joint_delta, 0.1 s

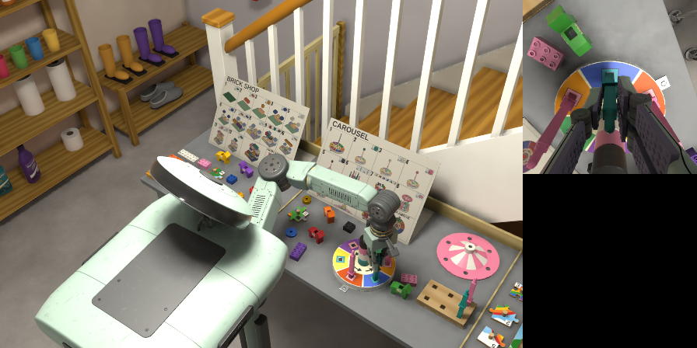R joints -21 104 76 115 71 96 29, 556 -267 112, 0 0 -100, -81 59 0, 16. Torso joints 571. Base. Camera -459 -635 1448, 59 45 -67, 56 -82 -6

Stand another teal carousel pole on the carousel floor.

R500500500499500500500508
